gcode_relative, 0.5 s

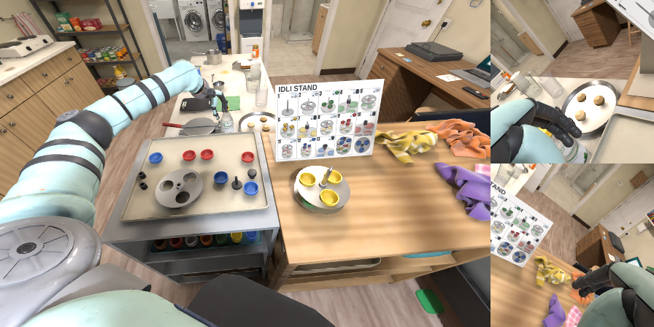R 393 -366 530, 0 0 -100, 100 0 0, 81, tips 13 -10 103, 18 89 104, 3 89 105. L 630 350 189, -1 -17 -98, -100 4 0, 40, tips 13 -13 105, 20 -65 105, 6 -65 105. Base. Head 22 45. Camera 100 30 577, 61 26 -75, 37 -93 -2

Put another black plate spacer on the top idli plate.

T1 G91 G1 X0.0 Y0.4 Z0.1
T2 G91 G1 X-46.4 Y106.3 Z-30.7 A-3.1 B-0.1 C-4.2 S39.4
